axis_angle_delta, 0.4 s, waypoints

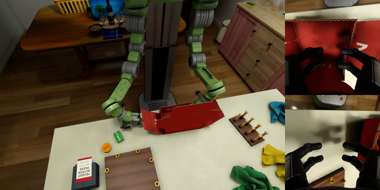R 514 -282 50, -2 42 -91, -2 91 42, 47, tips 18 -32 130, 18 32 130, -18 32 131, -18 -32 130. L 509 103 72, 2 -26 -96, -4 96 -26, 38, tips 18 25 127, 18 -29 130, -18 -29 130, -18 20 125. Base. Camera 968 -259 929, -61 5 -79, 12 99 -3

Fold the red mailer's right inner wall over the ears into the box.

right position: 0.2 7.3 1.1; rotation: -0.94 -0.14 0.31 1.7; gripper: 4.8; thumb: 0.0 0.0 0.0; index: 0.0 0.0 0.0; middle: 0.0 0.0 0.0; ring: 0.0 0.0 0.0
left position: -0.3 -0.1 -1.6; rotation: -0.88 0.46 -0.12 2.0; gripper: 4.2; thumb: 0.0 0.4 0.3; index: 0.0 0.0 0.0; middle: 0.0 0.0 0.0; ring: 0.0 0.9 0.5
